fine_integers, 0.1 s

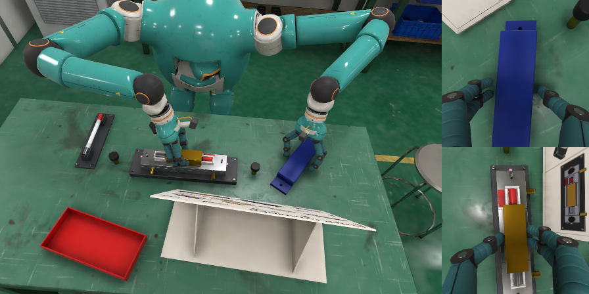R 512 -1 74, 10 31 -95, 99 -1 10, 35, tips 0 -27 145, 12 26 147, -12 25 147. L 458 357 25, 33 -5 -94, -55 -82 -15, 73, tips 0 46 145, 12 -45 147, -12 -45 147. Base. Camera 971 96 757, -59 1 -81, -6 100 6
51158,-123,7394,-20924,-20956,-4427,3545,0,-2669,14538,1151,2630,14662,-1151,2542,14662,45844,35703,2526,-29033,9191,-5246,7325,0,4570,14538,1151,-4480,14672,-1152,-4450,14673,0,0,0

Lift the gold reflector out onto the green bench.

51137,-143,7409,-20923,-20957,-4427,1602,0,-1880,14371,1152,2010,14542,-1151,1853,14550,45846,35704,2529,-29034,9191,-5246,7456,0,4659,14528,1152,-4564,14665,-1151,-4511,14671,-1,-17,0
